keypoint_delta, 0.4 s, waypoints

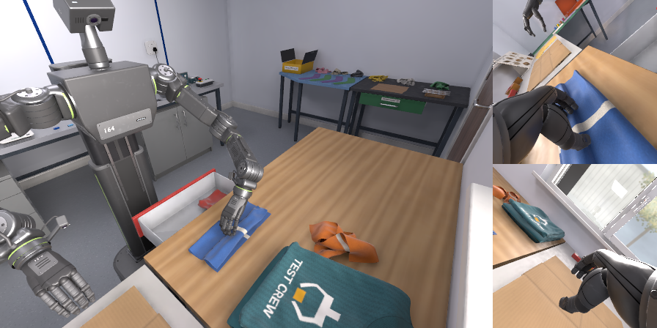R -353 480 258, 30 94 -17, 81 -34 -47, 44, tips 13 11 105, 18 68 105, 3 68 105, -11 68 102, -23 70 92. L -68 608 559, 0 100 0, 60 0 80, 46, tips 13 -10 104, 18 -69 105, 4 -69 105, -10 -70 102, -22 -68 94. Base. Camera 1412, -1 54 84, 100 3 0

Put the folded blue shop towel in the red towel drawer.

R500500500496502502503499498t500500500i500500499m500500500r500500500l500499500 L500513500502501503497501496t500501500i500499500m500500500r500500500l499497499 B500500500
